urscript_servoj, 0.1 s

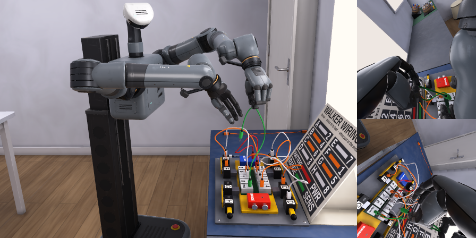R joints -7 108 9 115 -55 49 92, 487 -261 271, 55 -16 -82, -1 98 -20, 31, tips 17 23 124, 26 71 124, 6 70 125, -15 70 121. L joints 115 14 -85 67 104 -50 21, 567 -269 314, 0 0 -100, -53 85 0, 0, tips 17 -38 108, 24 -49 109, 6 -45 63, -14 -43 56. Torso joints 558. Base. Camera 610 -1358 623, -26 92 -30, 97 26 -5
servoj([-0.1228, 1.8764, 0.1621, 2.0060, -0.9547, 0.8554, 1.6052]) # right
rq_move(174) # right
set_thumb([0.017, 0.023, 0.124]) # right
set_index([0.026, 0.071, 0.124]) # right
set_middle([0.006, 0.070, 0.125]) # right
set_ring([-0.015, 0.070, 0.121]) # right
servoj([2.0002, 0.2464, -1.4849, 1.1756, 1.8118, -0.8773, 0.3697]) # left
rq_move(255) # left
set_thumb([0.017, -0.038, 0.108]) # left
set_index([0.024, -0.049, 0.109]) # left
set_middle([0.006, -0.045, 0.063]) # left
set_ring([-0.014, -0.043, 0.056]) # left
set_torso([0.558])
set_base([0.000, 0.000, 0.0000])

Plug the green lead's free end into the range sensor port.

servoj([-0.2061, 2.0515, 0.0778, 1.9875, -0.6960, 0.6791, 1.3843]) # right
rq_move(173) # right
set_index([0.026, 0.070, 0.124]) # right
set_middle([0.006, 0.070, 0.124]) # right
servoj([2.0002, 0.2479, -1.4851, 1.1776, 1.8117, -0.8767, 0.3703]) # left
rq_move(254) # left
set_thumb([0.019, -0.049, 0.102]) # left
set_index([0.023, -0.039, 0.102]) # left
set_middle([0.006, -0.045, 0.064]) # left
set_ring([-0.013, -0.043, 0.056]) # left
set_base([0.000, 0.000, 0.0005])
